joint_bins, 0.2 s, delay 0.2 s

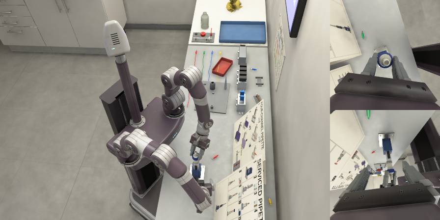R joints 0 42 28 72 -143 -77 29, 417 -56 226, -48 58 -66, -77 -64 -1, 94. L joints -7 3 40 124 73 26 29, 300 65 214, 2 -43 -90, -100 -3 0, 42. Torso joints 778. Base. Camera 866 -647 1707, -47 44 -76, 76 64 -10

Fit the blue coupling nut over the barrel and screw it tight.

128 128 128 128 128 128 128 255 128 128 139 121 137 127 118 87 128 128 128 128
